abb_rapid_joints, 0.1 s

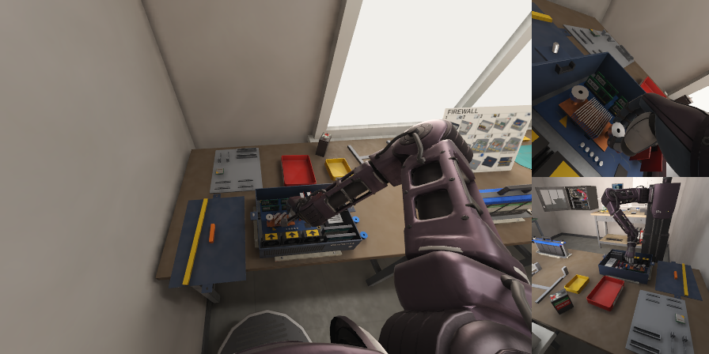R joints 96 41 -148 117 13 -51 123, 446 -185 59, -1 0 -100, 100 -1 -1, 18, tips 13 24 104, 20 55 105, 5 54 105, -8 33 50, -18 34 45. Torso joints 753. Base. Head -12 48. Camera 128 -20 653, 65 -14 -74, -21 -98 0
MoveAbsJ [95.6,41.1,-147.9,116.9,12.9,-51.2,122.6], vmax, fine, tool0;
g_MoveTo 18.2;
Set_thumb [12.7,23.9,104.5];
Set_index [19.6,55.0,105.1];
Set_middle [4.9,54.4,105.0];
Set_ring [-8.0,33.3,49.7];
Set_little [-18.0,33.6,45.2];
Set_torso [753.4];
Set_base [0.0,0.0,0.0];
Set_head [-12.1,47.9];

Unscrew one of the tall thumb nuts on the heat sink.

MoveAbsJ [96.7,47.5,-148.4,111.8,3.2,-27.3,102.3], vmax, fine, tool0;
g_MoveTo 3.1;
Set_thumb [13.2,39.6,99.7];
Set_index [18.5,46.4,102.5];
Set_middle [4.9,47.2,102.2];
Set_ring [-8.0,34.4,48.3];
Set_little [-17.8,34.3,44.3];
Set_base [0.1,-0.1,0.0];
